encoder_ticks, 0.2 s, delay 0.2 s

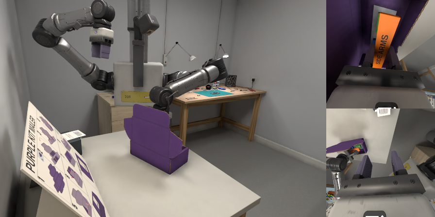R joints 140 34 -98 102 -53 105 -68, 402 -151 410, 10 -9 -99, -70 -71 0, 50. L joints 111 25 -116 96 109 -72 -70, 539 101 96, -1 0 -100, -73 69 1, 29. Torso joints 398. Base. Camera 1260 33 437, -95 10 -29, 9 99 4
3644,2440,931,3207,1449,3238,1275,50,3313,2331,723,3135,3286,1227,1249,29,398,0,0,2048

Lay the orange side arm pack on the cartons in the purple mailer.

3643,2440,931,3207,1449,3238,1275,50,3305,2331,722,3132,3275,1234,1236,27,398,0,0,2048
